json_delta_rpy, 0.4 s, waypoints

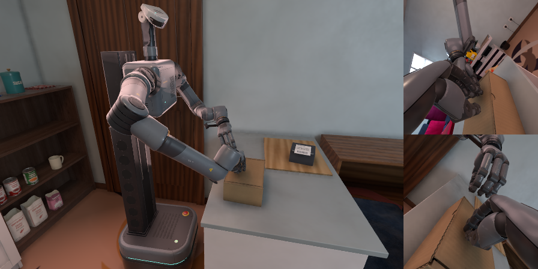R 481 -220 107, 24 31 -92, 4 94 33, 0, tips 16 43 121, 24 52 124, 6 51 124, -13 51 121. L 438 -132 156, 38 -36 -85, 0 92 -39, 25, tips 17 -25 124, 25 -67 125, 6 -67 125, -14 -68 121. Base. Camera 476 -1034 597, -16 91 -37, 99 17 -1

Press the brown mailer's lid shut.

{"right": {"position": {"x": -0.3, "y": 0.8, "z": -2.8}, "thumb": {"thumb_x": 4.9, "thumb_y": 25.5, "thumb_z": -12.8}, "index": {"index_x": -1.1, "index_y": -16.6, "index_z": -8.0}, "middle": {"middle_x": 0.0, "middle_y": -7.8, "middle_z": -4.0}, "ring": {"ring_x": -0.5, "ring_y": 0.5, "ring_z": -0.3}}, "left": {"position": {"x": 77.0, "y": 42.7, "z": 11.2}, "rotation": {"roll": -20.8, "pitch": 7.3, "yaw": 4.0}, "grip": 0.31, "thumb": {"thumb_x": 0.0, "thumb_y": 1.6, "thumb_z": 0.0}, "index": {"index_x": 0.2, "index_y": -2.3, "index_z": -0.4}, "middle": {"middle_x": 0.0, "middle_y": -2.4, "middle_z": -0.6}, "ring": {"ring_x": -0.2, "ring_y": -2.2, "ring_z": 0.0}}}
